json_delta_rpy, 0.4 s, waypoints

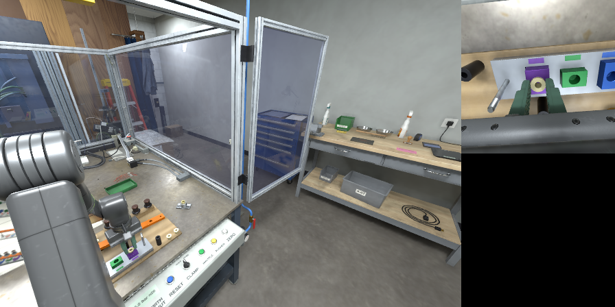R 516 -149 62, 0 0 -100, 0 100 0, 21. Base. Camera -106 -69 707, 61 -67 -42, -74 -67 0

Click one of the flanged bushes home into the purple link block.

{"arm": {"position": {"x": -1.4, "y": -0.1, "z": -10.2}, "grip": 0.11}, "base": {"forward": 0.0, "left": -0.1, "turn_left": 0.0}}
